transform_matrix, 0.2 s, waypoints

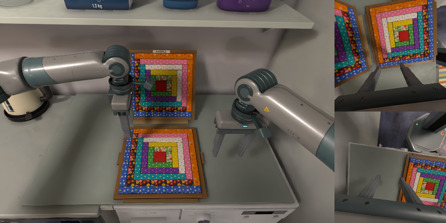R 555 -407 971, 0 0 -100, -15 99 0, 70. L 622 -63 964, 1 0 -100, -99 -15 -1, 70. Base. Camera 174 -250 1492, 71 8 -70, 13 -99 2
right matrix: -0.988 -0.154 0.000 0.555 -0.154 0.988 0.003 -0.407 -0.001 0.003 -1.000 0.971; gripper: 0.070
left matrix: 0.150 -0.989 0.012 0.622 -0.989 -0.150 -0.002 -0.063 0.004 -0.012 -1.000 0.964; gripper: 0.070
base: 0.000 0.000 0.000

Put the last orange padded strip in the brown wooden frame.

right matrix: -0.988 -0.152 -0.001 0.555 -0.152 0.988 0.001 -0.408 0.000 0.001 -1.000 0.971; gripper: 0.071
left matrix: 0.155 -0.988 -0.001 0.593 -0.988 -0.155 0.000 0.003 0.000 0.001 -1.000 0.974
base: 0.000 0.001 -0.001
